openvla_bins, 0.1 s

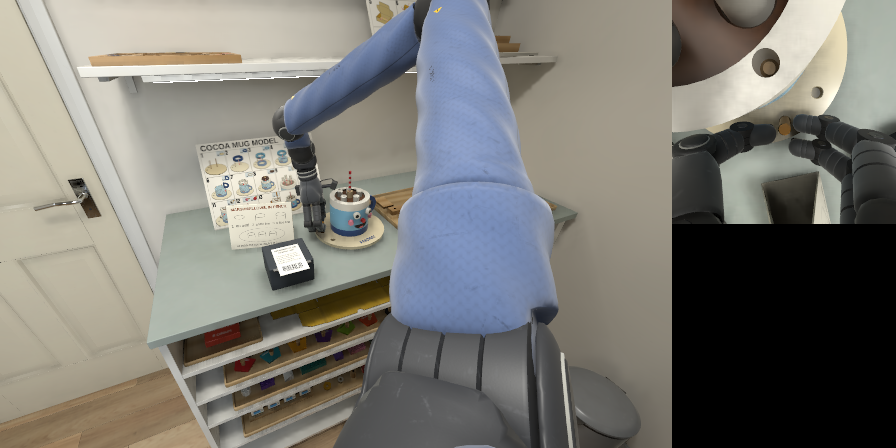R -52 5 970, 18 83 52, -15 55 -82, 17, tips 0 -21 159, 15 19 160, -15 18 159. Base. Head -60 32. Camera 561, 0 -85 -53

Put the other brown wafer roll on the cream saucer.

128 126 126 128 128 128 29 128 128 128 128 128 128 128 128 128 128 128 128 128 128
